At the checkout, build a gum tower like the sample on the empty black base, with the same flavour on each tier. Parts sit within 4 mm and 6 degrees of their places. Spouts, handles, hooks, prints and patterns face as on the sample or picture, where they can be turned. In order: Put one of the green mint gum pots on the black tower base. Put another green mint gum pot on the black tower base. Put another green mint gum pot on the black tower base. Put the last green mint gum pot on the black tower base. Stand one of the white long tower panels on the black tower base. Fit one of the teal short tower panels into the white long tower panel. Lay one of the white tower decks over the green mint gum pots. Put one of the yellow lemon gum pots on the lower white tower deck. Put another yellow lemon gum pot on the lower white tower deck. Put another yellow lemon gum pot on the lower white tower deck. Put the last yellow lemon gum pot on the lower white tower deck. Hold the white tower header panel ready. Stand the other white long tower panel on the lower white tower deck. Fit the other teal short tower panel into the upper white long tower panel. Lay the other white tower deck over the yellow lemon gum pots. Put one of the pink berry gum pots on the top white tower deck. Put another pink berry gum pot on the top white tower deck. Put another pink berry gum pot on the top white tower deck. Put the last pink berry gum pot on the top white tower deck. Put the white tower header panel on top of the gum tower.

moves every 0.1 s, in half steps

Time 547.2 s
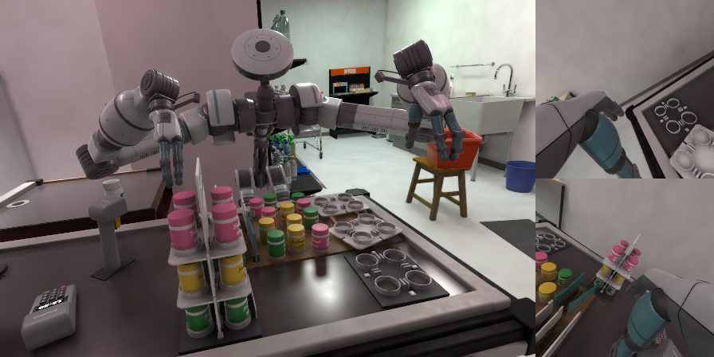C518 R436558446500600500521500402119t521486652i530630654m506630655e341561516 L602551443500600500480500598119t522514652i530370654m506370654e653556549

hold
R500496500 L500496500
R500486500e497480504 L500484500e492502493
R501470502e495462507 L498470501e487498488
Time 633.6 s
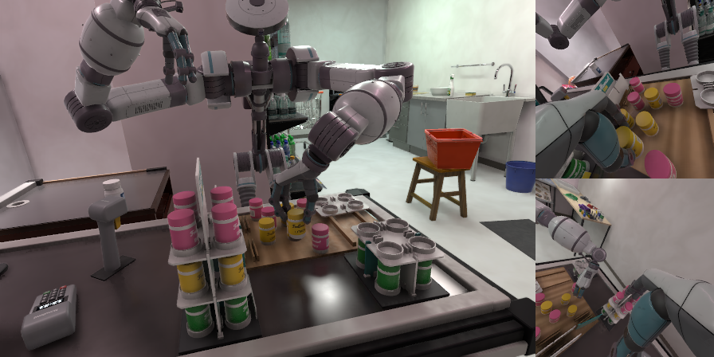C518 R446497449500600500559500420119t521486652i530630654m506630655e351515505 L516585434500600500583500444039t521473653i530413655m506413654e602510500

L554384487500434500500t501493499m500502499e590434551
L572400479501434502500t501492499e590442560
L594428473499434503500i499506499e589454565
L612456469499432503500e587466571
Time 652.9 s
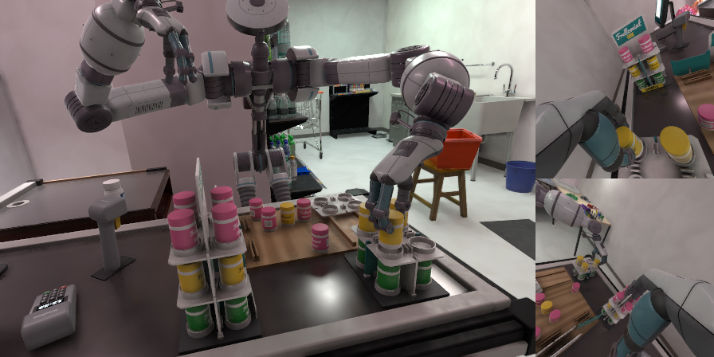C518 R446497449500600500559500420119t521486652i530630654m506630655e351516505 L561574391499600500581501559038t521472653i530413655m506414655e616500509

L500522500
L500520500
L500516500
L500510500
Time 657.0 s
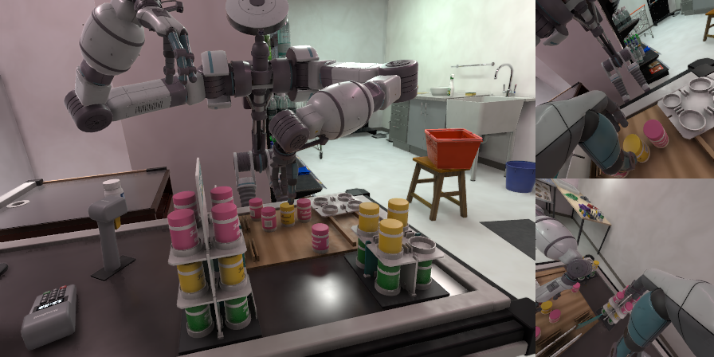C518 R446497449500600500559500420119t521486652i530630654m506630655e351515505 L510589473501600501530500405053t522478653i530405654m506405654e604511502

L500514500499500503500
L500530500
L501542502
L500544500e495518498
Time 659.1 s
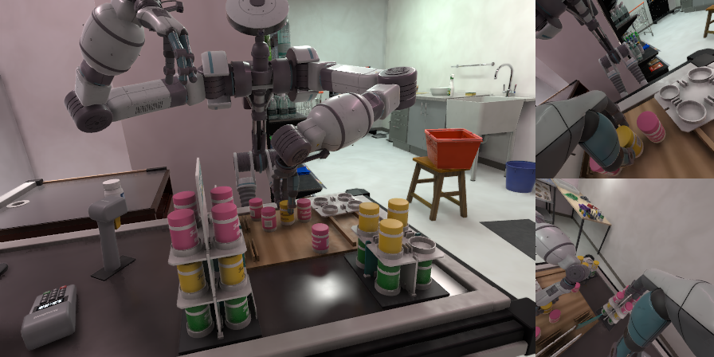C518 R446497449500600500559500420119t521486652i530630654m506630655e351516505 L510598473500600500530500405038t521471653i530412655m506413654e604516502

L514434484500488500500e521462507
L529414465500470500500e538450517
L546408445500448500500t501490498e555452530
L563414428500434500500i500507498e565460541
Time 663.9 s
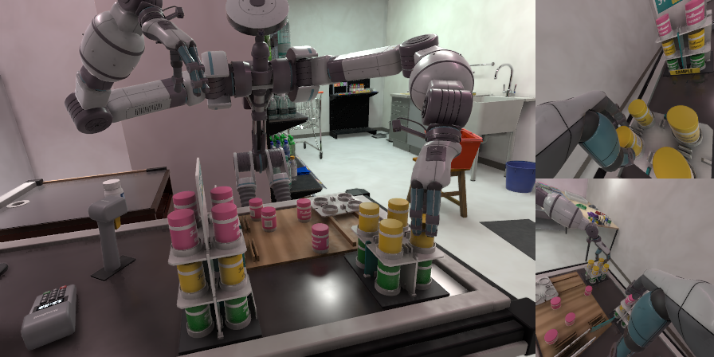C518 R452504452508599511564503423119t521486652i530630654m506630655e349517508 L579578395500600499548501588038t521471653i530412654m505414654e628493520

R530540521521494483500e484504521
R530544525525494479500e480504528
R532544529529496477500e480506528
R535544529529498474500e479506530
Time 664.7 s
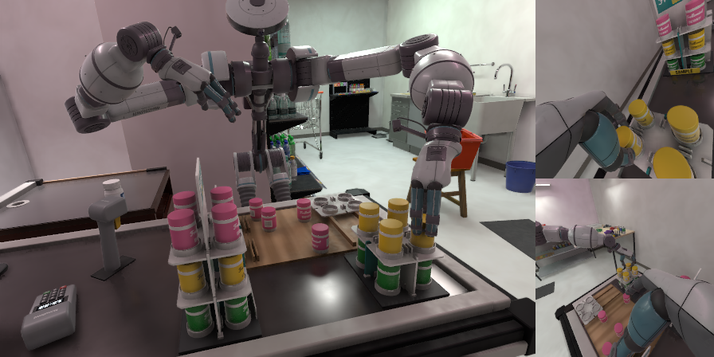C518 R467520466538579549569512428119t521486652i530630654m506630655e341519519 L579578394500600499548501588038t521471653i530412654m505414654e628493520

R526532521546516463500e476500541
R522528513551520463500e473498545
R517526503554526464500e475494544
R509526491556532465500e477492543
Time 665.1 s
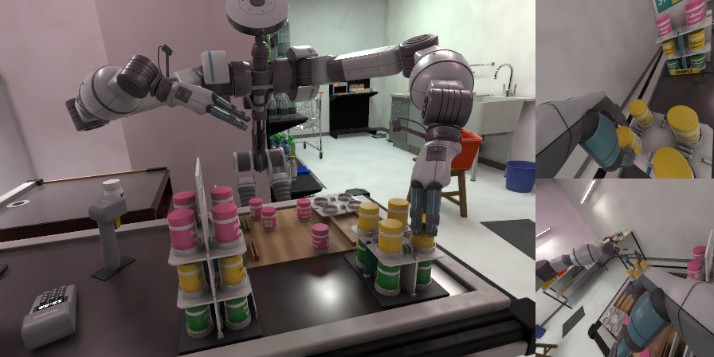C518 R473525470561546565563522425119t521486652i530630654m506630655e337519527 L579578394500600499548501588038t521471653i530412654m505414654e628493520

R504522480559536466500e475490544 L500500500
R496518470562540467500e479488539
R492512462563542469500e480484537
R488506454565542470500e484484530
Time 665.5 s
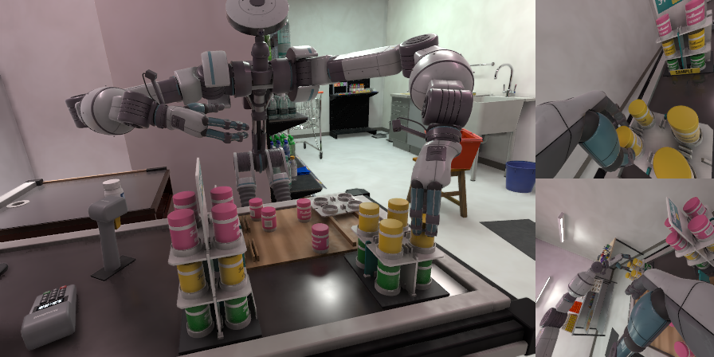C518 R473526464584502555549542424119t521486652i530630654m506630655e332517535 L579578394500600499548501588038t521471653i530412654m505414654e628493520

R486494449569540468500e490486521
R486482445571536467500e490488516
R487466444574532465500e496490506
R491452446575526462500e498492501
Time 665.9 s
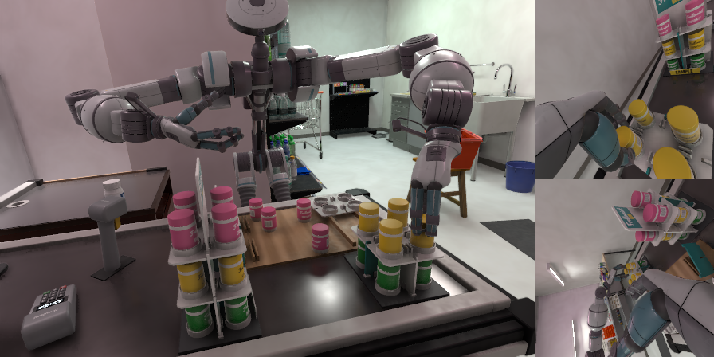C518 R471521451590461522544568441119t521486652i530630654m506630655e331514538 L579578394500600499548501588038t521471653i530412654m505414654e628493520

R495440449578520459500e502494495
R496438453579516456500e503494492
R497436454580512453500e504492489
R499442458580506453500e504492487
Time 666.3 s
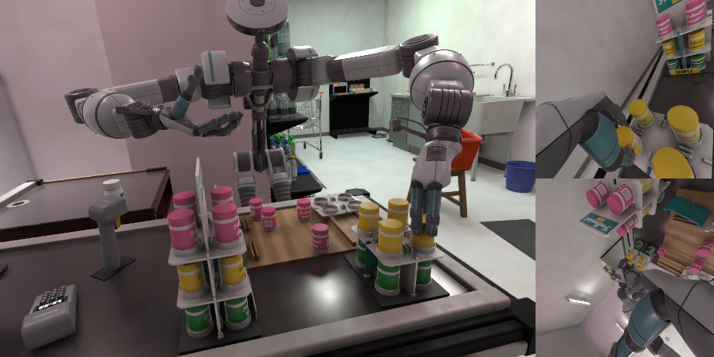C518 R469508439574435481561576477119t521486652i530630654m506630655e331513536 L579578394500600499548501588038t521471653i530412654m505414654e628493520

R500448460580504453500e504494487
R502458463582502454500e504494487
R502466468582498454500e504492487
R505474475582496454500e504490487
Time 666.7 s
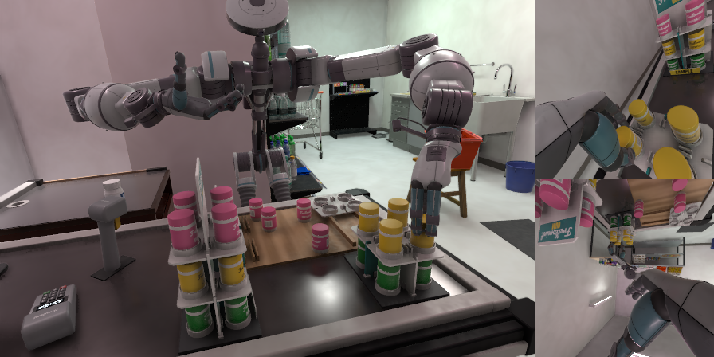C518 R468499430554436445580559511119t521486652i530630654m506630655e332511533 L579578394500600499548501588038t521471653i530412654m505414654e628493520

R508480480581494457500e506488486
R513484487581492457500e506488486
R516488492580492458500e506488486
R520496499580492460500e506486486
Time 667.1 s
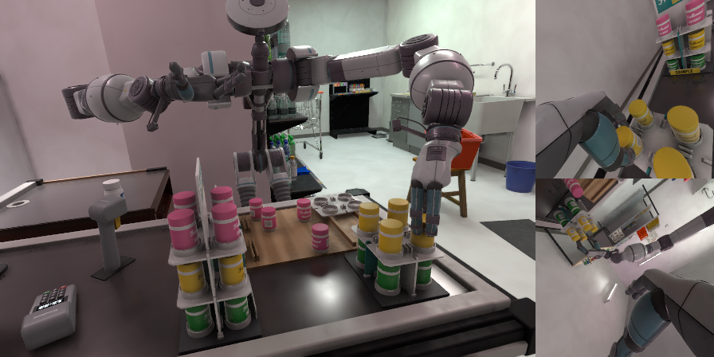C518 R470497425541464416591516538119t521486652i530630654m506630655e334509530 L579578394500600499548501588038t521471653i530412654m505414654e628493520

R520504504580492464500
R521514507579492469500
R518528509578494477500
R514546511578498486500
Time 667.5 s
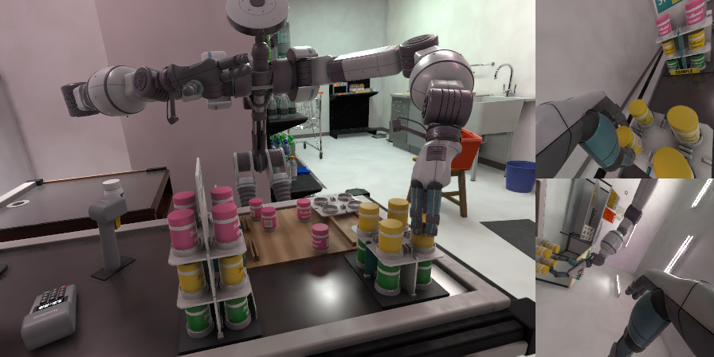C518 R475502426542512410587467536119t521486652i530630654m506630655e335507528 L579578395500600499548501588038t521471653i530412654m505414654e628493520

R510566515577500497500e504482489
R502580521569500508500e502482495
R493584526559500515500e501486497
R487584531553498521500e499492498
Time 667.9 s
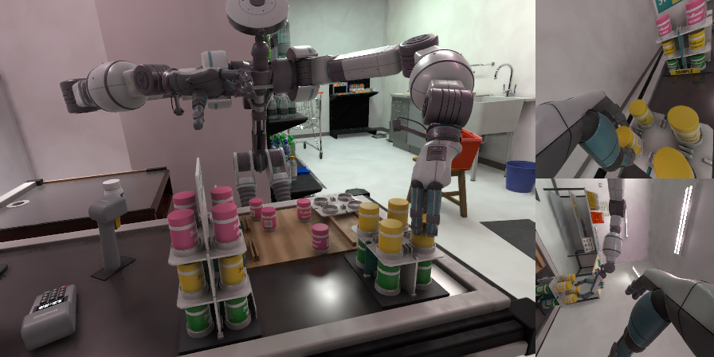C518 R475519431540555426589457516119t521486652i530630654m506630655e335504527 L579578394500600499548501588038t521471653i530412654m505414654e628493520

R482578536547496523500e504492494
R478570540543494523500e503494496
R477564543538494523500e503494496
R476556546536492522500e503494496
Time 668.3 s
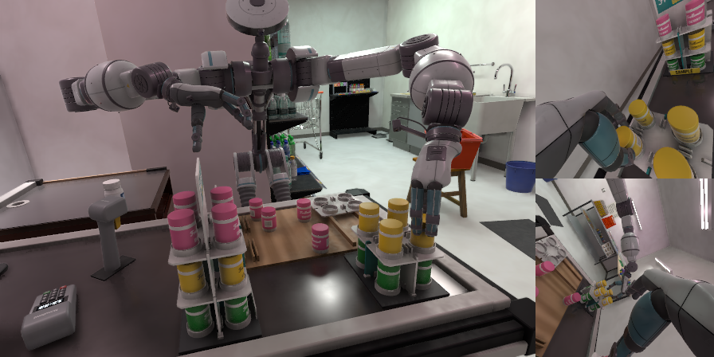C518 R470535440531580448595468508119t521486652i530630654m506630655e335503527 L579578394500600499548501588038t521471653i530412654m505414654e628492520

R475550548535492521500e503496496
R475542548534492519500e501496497
R477536547531492518500e504494494
R478528545529490517500
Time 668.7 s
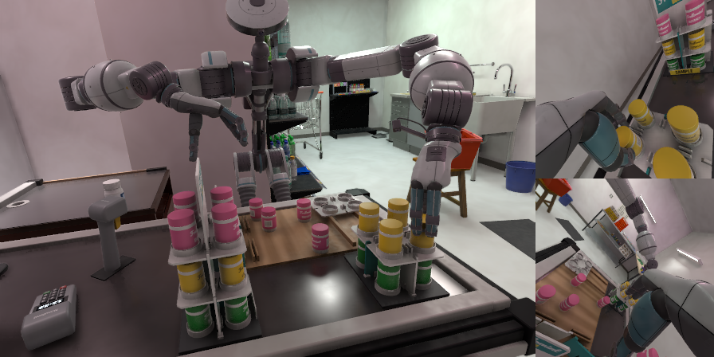C518 R464545451521593470598480507119t521486652i530630654m506630655e335502526 L579578394500600499548501588038t521471653i530412654m505414654e628493520

R477520543525490514500
R479518542524492512500
R481516538521494512500
R483512533519494511500
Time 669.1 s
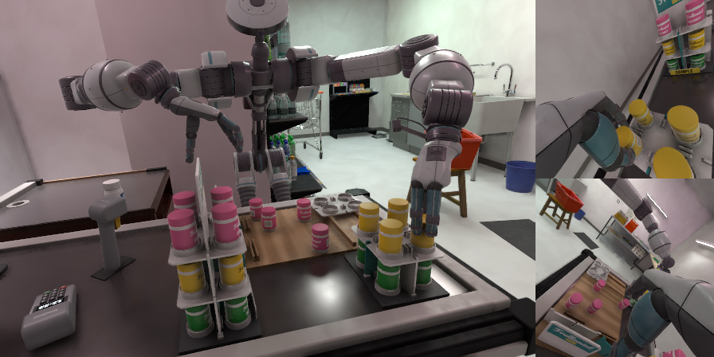C518 R459549461514598487599488511119t521486652i530630654m506630655e335502526 L579578394500600499548501588038t521471653i530412654m505414654e628493520

R483508529518492509500e504492494
R486504525514494506500
R488504521512494505500
R491504518509496504500
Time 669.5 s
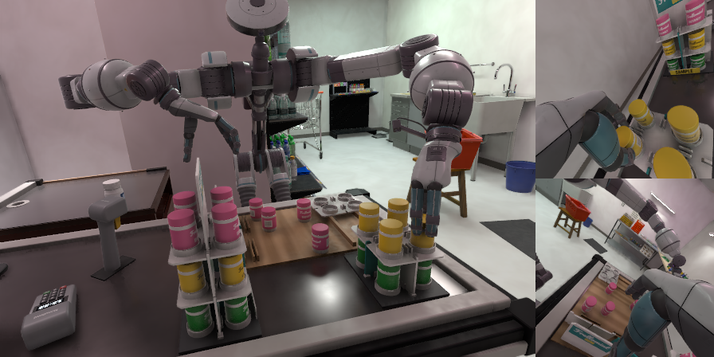C518 R456550467509600497599492514119t521486652i530630654m506630655e335501526 L579578394500600499548501588038t521471653i530412654m505414654e628493520

R495502512506498504500
R496500506504498503500
R499500503
hold
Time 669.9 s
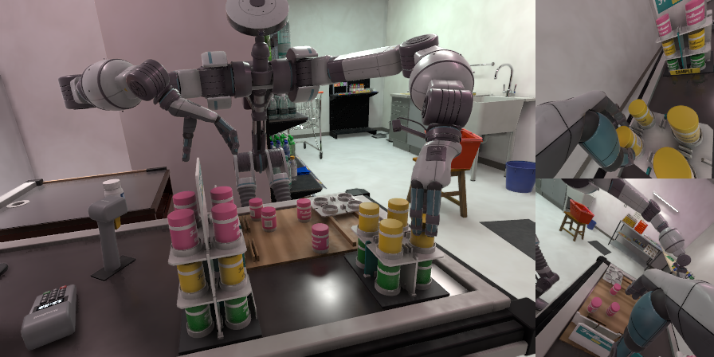C518 R455551469507600500598493516119t521486652i530630654m506630655e335501526 L579578394500600499548501588038t521471653i530412654m505414654e628493520

hold
Rt500502501i500498501m500498500 Lt501492499i499506499m501503499
R500498500t500505501i500494501m500494500 L500498500t500498500i500501500m500501500
Rt500508501i500492501m500491500 Lt500501500i500499500m500499500
Rt500510501i500491500m500489500 L500498500
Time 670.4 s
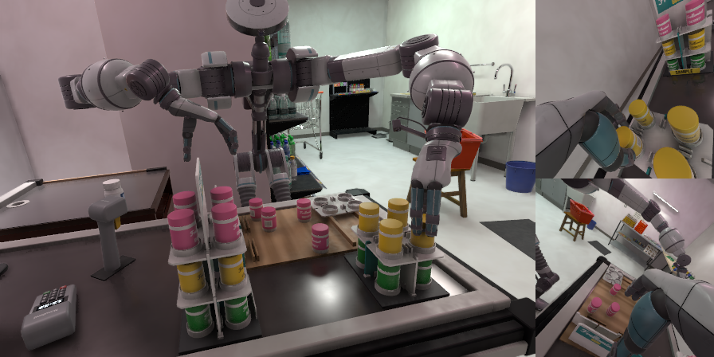C518 R455550469507600500599493516112t522492653i530623655m506625654e335501526 L579578394500600499548501588040t521473654i530412655m505413655e628493520

Rt500511500i500490500m500489500 Li500499500m500499500
Rt500511500i500490500m500489500 Lt500501500i500499500m500499500
Rt500511500i500490500m500489500 Lt500504500i500496500m500496500
R500502500t500511500i500490500m500489500 L500498500t500507500i500493500m500493500
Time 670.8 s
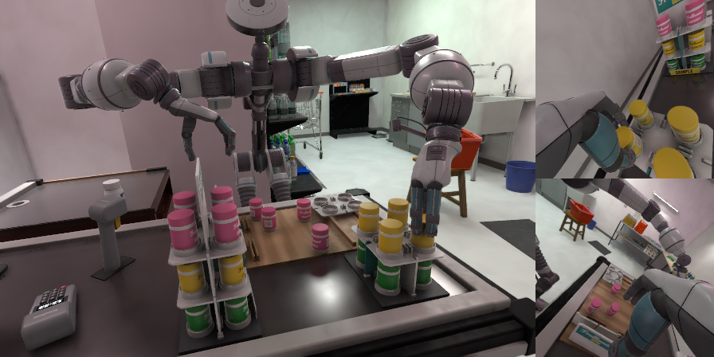C518 R455550469507600501599493516088t522504653i530612655m506612654e335501526 L579578394500600499548501588042t521474653i530410655m505412655e628493520

R500516500t500511500i500489500m500489500 L500486500t500505500i500495500
R500534500503500501500t500510500i500489500m500489500 L501472502i500498500
R500560500t500510500i500489500m500489500 L497452508e507474510
R500580500t500509500i500489500m500489500 L492442520501502502500e512460519
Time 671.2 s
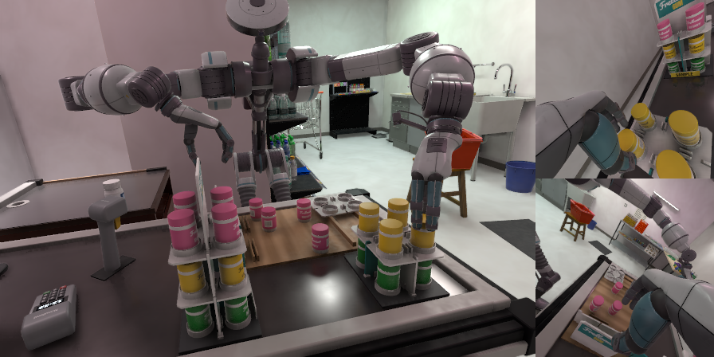C518 R455557469507600502599493516058t522518653i530597655m506596655e336502525 L579573395500600499548501588054t521479653i530405655m505405655e629490521

R499584503t500509500i500489500m500489500 L475444553500512500500
R499574503t500509500i500489500m500489500 L459458588500520500500
R501554502t500510500i500489500m500489500 L448476615500528500500e550482560
R502530499t500510500m500489500 L446480624501532502500e548488561
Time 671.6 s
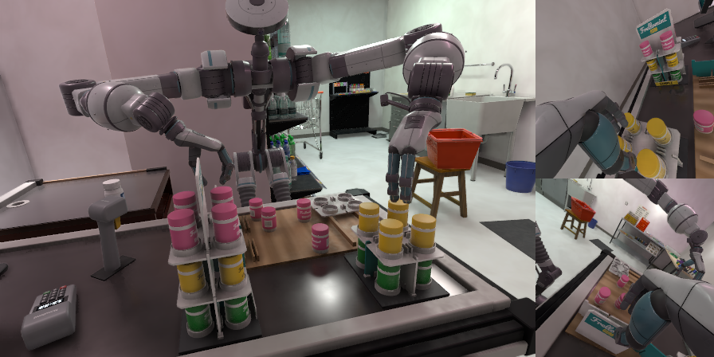C518 R455572469507600502599493516033t522529653i530583655m506582655e336506525 L571563411500600498558502581054t521479653i530405655m505405655e636483530

R500514500500500500500t500511500i500494500m500495500 L442490630503534501500e541492555
Rt500501499i500497499 L441492628503534501500e538498553
Rt500509498i500490498m500496499 L439496629503534501500e533502548
Rt500502500i500498500m500498500 L440502631505534502500e532510546
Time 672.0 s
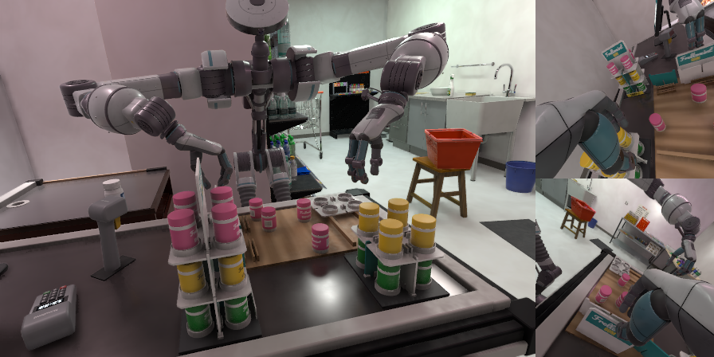C518 R455574469507600502599493516018t522537653i530575654m506576655e336506525 L559562437500600498576501565054t521479653i530405655m505405655e645482542

L441498624503534501500e528506542
Rt500501500i501500500m500499500 L446500616503532501500e522504536
Rt500501500i500501500m500501500 L455500598503524501500e516502528
L463498577504516503500e509498518
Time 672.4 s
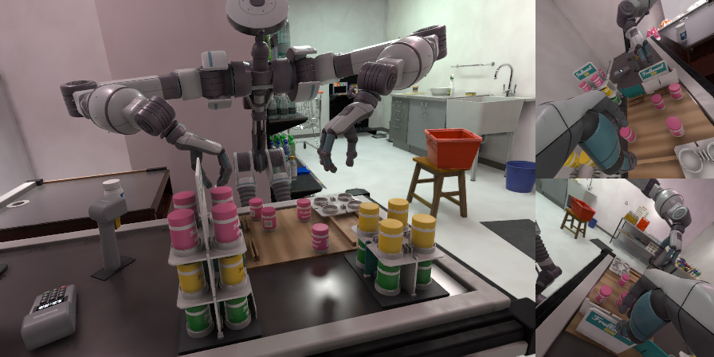C518 R455574469507600502599493516013t522541653i530574654m506574654e336506525 L548561460500600498588501548054t521479653i530405655m505405655e649482550

Rm500501500 L475504553e505504511
L485504532503504501500e504500507
L494502514e501504502
hold
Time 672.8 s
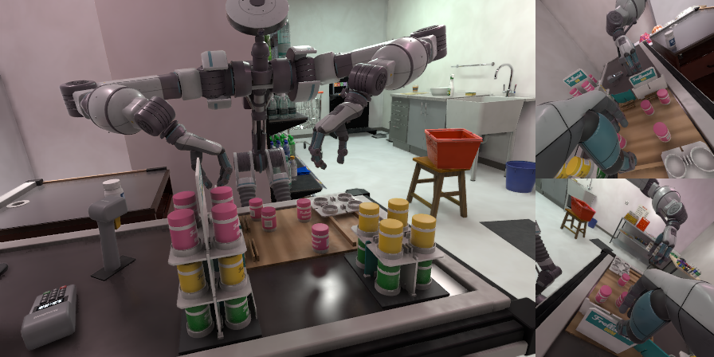C518 R455574469507600502599493516014t522541653i530575654m506575654e336506525 L544561468499600499590501544054t521479653i530405655m505405655e650482552

R500502500
L500500500
hold
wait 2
R498512501
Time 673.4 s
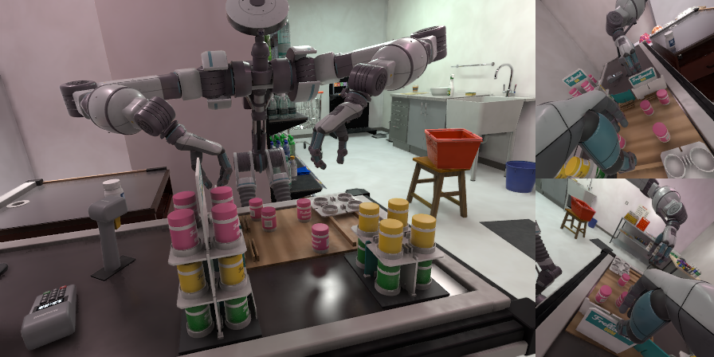C518 R455574469507600502599493516014t522541653i530575654m506575654e336506525 L544562468499600500590501544054t521479653i530405655m505405655e650483552

R496526502
R496538502
R498540501
R498534501
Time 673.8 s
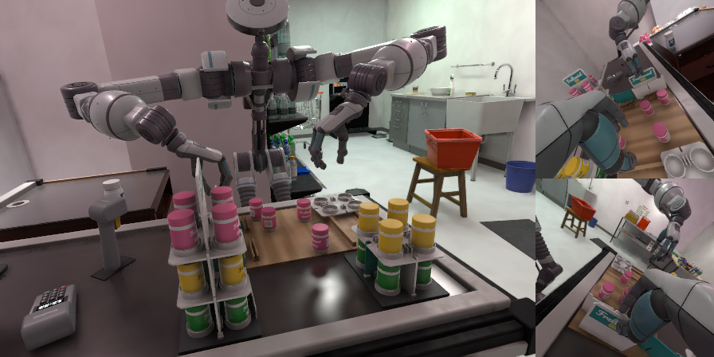C518 R454581469507600502599493516014t522541653i530575654m506575654e336508525 L544562468499600500590501544054t521479653i530405655m505405655e650483552

R500524500
R500512500
hold
R500500500
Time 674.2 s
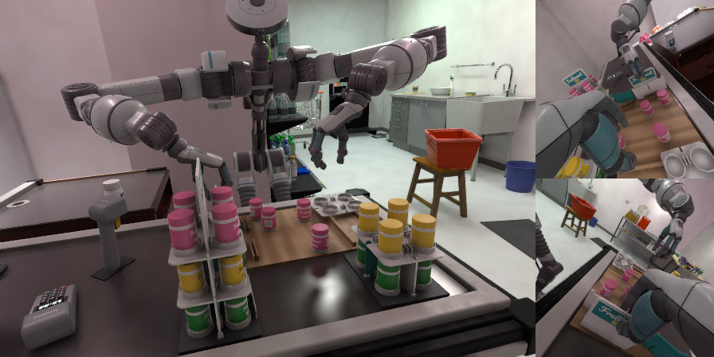C518 R454584469507600502599493516014t522541653i530575654m506575654e337509524 L544562468499600500590501544054t521479653i530405655m505405655e650483552

hold
Rt500501500i500499500m500498500
Rt500504500i500496500m500495500
hold
Rt499504500i500495500m500495500
Rt499504500i500495500m500495500
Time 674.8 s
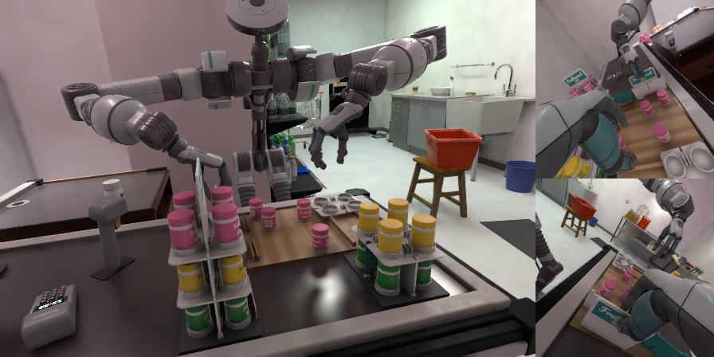C518 R454584469507600502599493516006t522545653i530571654m506570655e337509524 L544562468499600500590501544054t521479653i530405655m505405655e650483552

Rt500504500i500495500m500495500
Rt500502500i500495500m500498500
Rt501505499i500497499m500499499
Rt501511496i500494497m500497498
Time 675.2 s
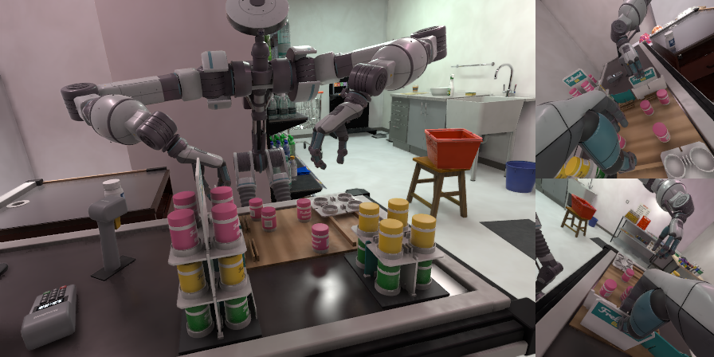C518 R454584469507600502599493516001t521546654i530567655m506568655e337509524 L544562468499600500590501544054t521479653i530405655m505405655e650483552

Rt502517494i500492496m500495497
R500498500
R500486500i499490496m500494497
R500466500e500486500
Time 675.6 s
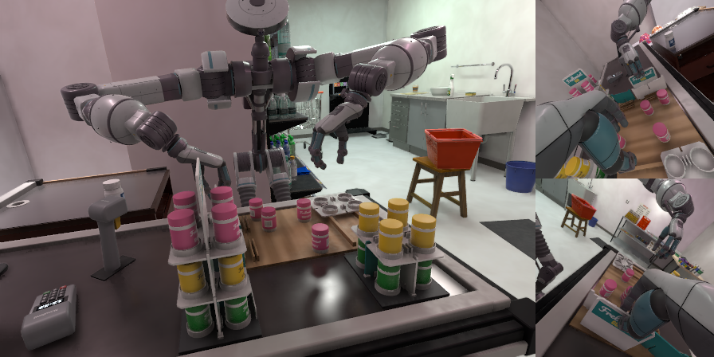C518 R454583469507600502599493516000t522548653i530567654m505567654e337509525 L544562468499600500590501544054t521479653i530405655m505405655e650483552

R500436500e497478504
R501412502e495474507
R501408502
R499420503
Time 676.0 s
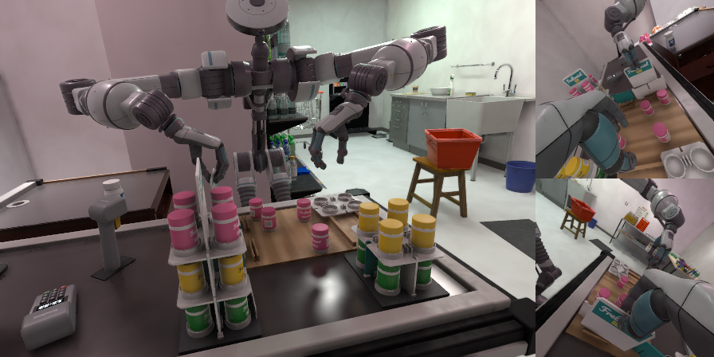C518 R454567469507600502599493516000t521548653i529567654m505567654e335504526 L544562468499600500590501544054t521479653i530405655m505405655e650483552

R500444500
R500466500
R500484500
hold
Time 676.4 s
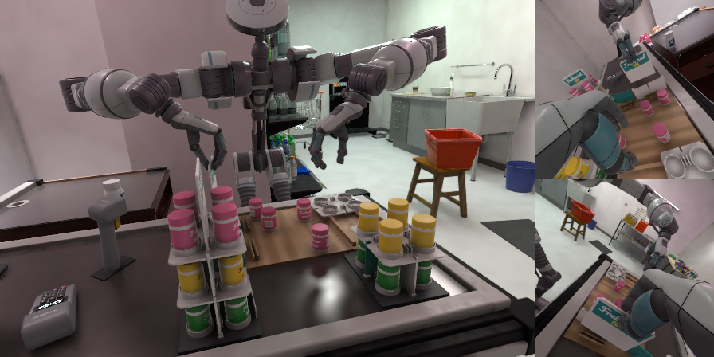C518 R454559469507600502599493516000t521548653i529567654m505567654e335503526 L544562468499600500590501544054t521479653i530405655m505405655e650483552

hold
hold
hold
R489500505 L485504501t500495500i500504500m500504500
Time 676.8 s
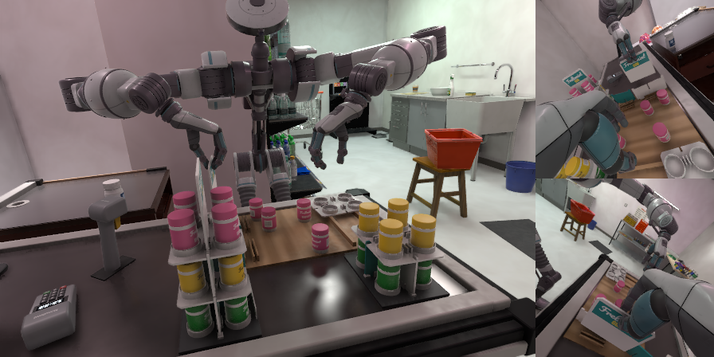C518 R454559469507600502599493516000t521548653i529567654m505567654e335503526 L544562468499600500590501545053t521479653i530405655m505405655e650483552

R474502515500506500500 L466508504t500492500i500507500m500507500
R445504530500520500500 L434518506500504500500t500489500i500510500m500510500e471490452
R420508545502534499500 L406524509500508500500t500488500i500510500m500511500e456486430
R399510557502544499500t501515495 L382530510500512500500t500489500i500511500m500511500e439492410
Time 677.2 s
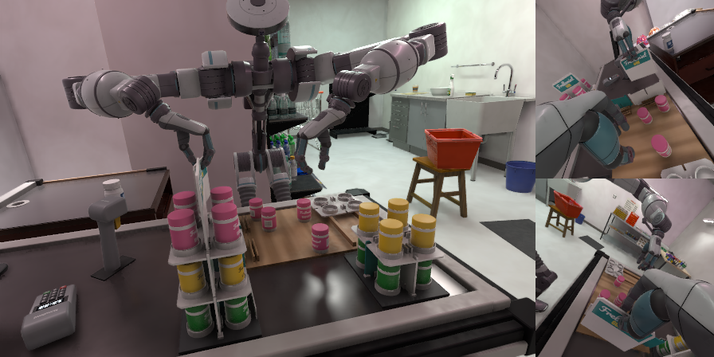C518 R442560476507600502600493499000t521548653i529567654m505567654e329501541 L529566469499600500591501541029t521466654i530417655m505417655e645481542

R390512562499550498500 L371536511499514498500t500491500i500505500m500505500e428496402
R392508561499552498500 L367536511500514500500t500497500i500505500m500505500e415500397
R399508557500550500500 L365536512500514500500i500502500m500501500e407502399
R416510551500542500500 L366542514498514501500t501496498i500505499m500503499e397512402
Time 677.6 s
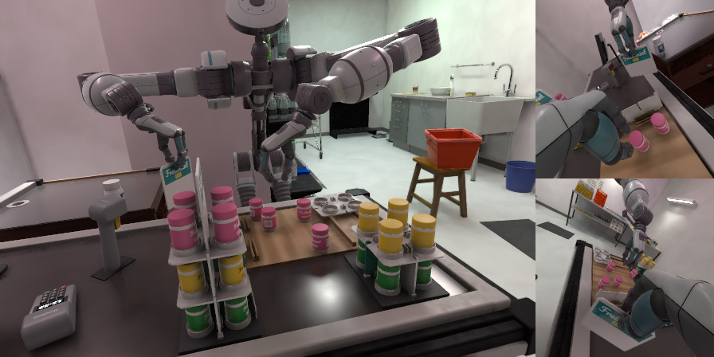C518 R422562487508600499594492467000t521548653i529567654m505567654e321497578 L505573471500600501594500533018t521461654i530422655m505423655e628481521

R432506539500530500500 L365540512498514501500t500498500i500503500m500502500e393518408
R453504526500516500500 L369542510501514502500t500497499i500502499m500502499e393522417
R471502514501508502500 L377540508499514503500t500494499i500503499m501502499e397524429
R487500506 L398538506498510501500t500501500i500499500m501500500e407524444
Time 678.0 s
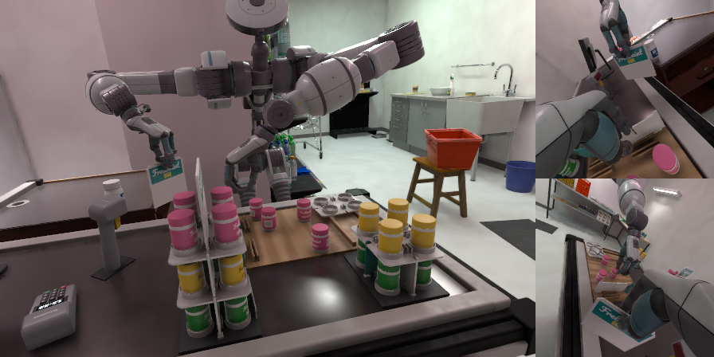C518 R412563493507600497588492453000t521548653i529567654m505567654e321494596 L478581473500600501597500523011t522457652i530426654m506425654e606485503

R495500503e501506506 L420536506498506501500i500499501m500499501e427526458
L450528503e456522475
R501500502 L477524503e480520488
L493508499e496508497
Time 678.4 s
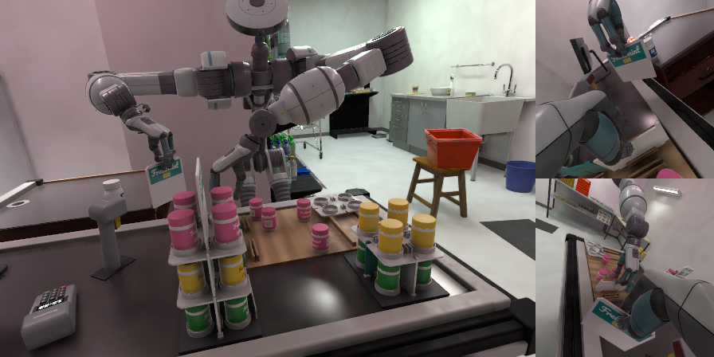C518 R411563493507600498588493453000t521548653i529567654m505567654e321495597 L465587474500600500598500521014t521459653i530425655m506424655e594489497

Le500504500
L500500500
hold
hold
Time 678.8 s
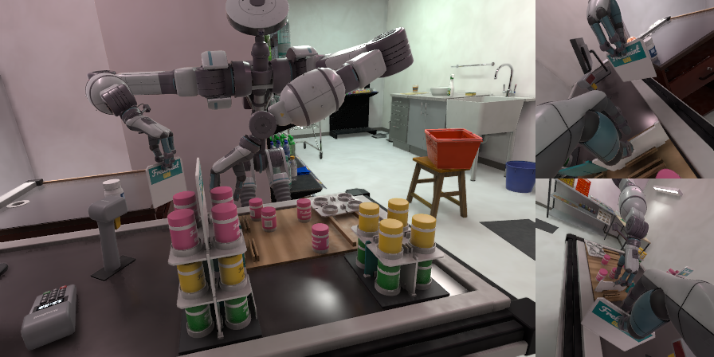C518 R411563493507600498588493453000t521548653i529567654m505567654e321495596 L465588474499600500598501521014t521459653i530425655m506424655e594490496

hold
hold
L503510501501500502500
L503520501
L502530499
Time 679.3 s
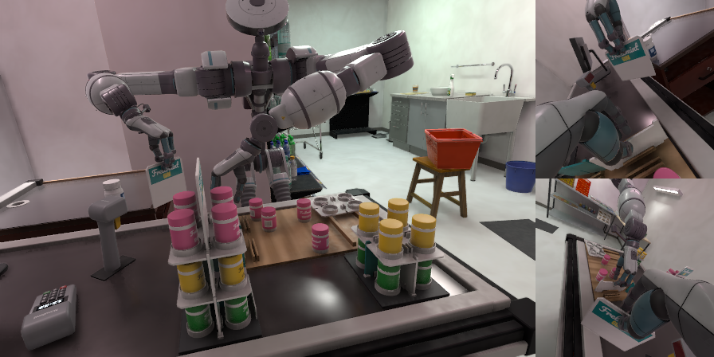C518 R411563493507600498588493453000t521548653i529567654m505567654e321495596 L466590474498600500598501521014t521459653i530425655m506424655e595491497

L499530498
Rt500515495i500489496m501495498 L500528500
L500520500
L500510500
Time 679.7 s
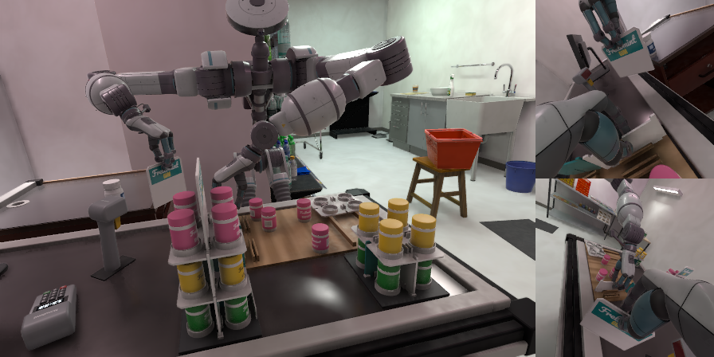C518 R411563493507600498588493453000t521548653i530567654m506567654e321495596 L465595474498600500598501521014t521459653i530425655m506424655e594495496

hold
hold
Lt500499501i500502500m500502500
Lt500496501i500505500m500505500
Lt500495500i500505500m500505500
